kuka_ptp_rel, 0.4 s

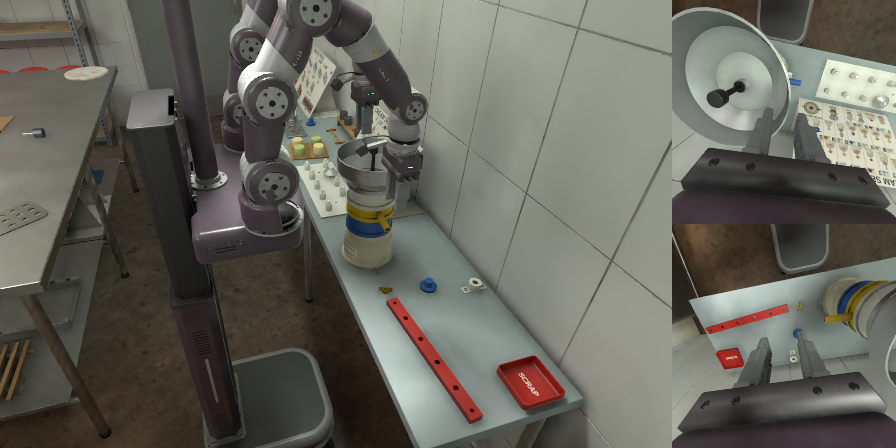R joints 0 3 14 124 0 39 0, 346 -189 1158, -1 0 -100, 0 100 0, 38. L joints -4 11 3 118 6 47 0, 389 146 1190, 0 -8 -100, 0 100 -8, 32. Torso joints 847. Base. Camera -42 -945 1688, 25 77 -58, 95 -30 1

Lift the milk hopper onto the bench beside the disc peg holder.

L: PTP_REL {A1 0.13, A2 2.44, A3 3.90, A4 2.37, A5 1.14, A6 -8.64, A7 -1.67}
